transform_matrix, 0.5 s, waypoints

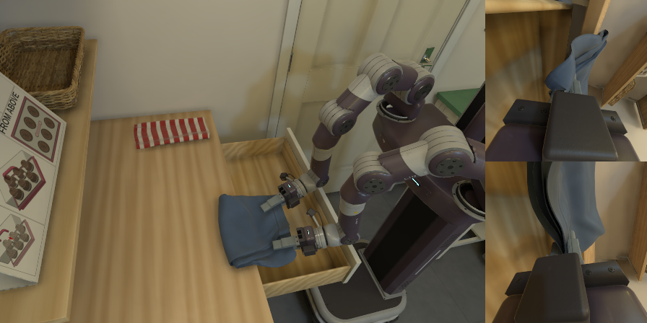R 505 -98 826, 92 24 -32, 32 4 95, 11. L 510 48 823, 93 -16 -34, 33 -3 94, 9. Base. Camera 813 518 1755, -22 -66 -72, -97 24 7
right matrix: -0.234 0.316 0.919 0.505 0.971 0.036 0.235 -0.098 0.041 0.948 -0.316 0.826; gripper: 0.011
left matrix: 0.163 0.335 0.928 0.510 0.986 -0.032 -0.161 0.048 -0.024 0.942 -0.336 0.823; gripper: 0.009
base: 0.000 0.000 0.000

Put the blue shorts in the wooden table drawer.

right matrix: -0.193 0.688 0.699 0.456 0.971 0.030 0.238 -0.098 0.142 0.725 -0.674 0.742; gripper: 0.006
left matrix: 0.133 0.705 0.697 0.459 0.986 -0.026 -0.162 0.046 -0.096 0.709 -0.699 0.742; gripper: 0.005
